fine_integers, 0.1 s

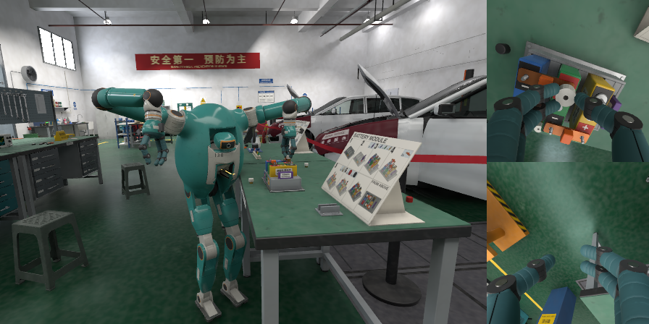R 395 -449 205, 28 -16 -95, -46 84 -28, 31, tips 0 -25 146, 12 24 147, -12 24 147. L 393 222 149, -1 -1 -100, 97 -25 -1, 17, tips 0 17 145, 12 -18 146, -12 -16 146. Base. Camera 1357 -710 378, -81 55 -19, 57 82 -3
39500,-44895,20518,-7540,27871,-3354,3142,0,-2486,14561,1152,2376,14659,-1152,2355,14663,39328,22209,14874,-24804,-19276,135,1681,0,1669,14453,1151,-1808,14636,-1151,-1636,14576,0,0,0

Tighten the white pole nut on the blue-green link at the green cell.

39534,-44873,20515,-7543,27873,-3357,3127,0,-2464,14599,1152,2387,14654,-1152,2437,14660,39326,22213,14974,-28821,-12443,130,204,0,669,14053,1151,-708,14236,-1152,-836,14276,-3,5,-3
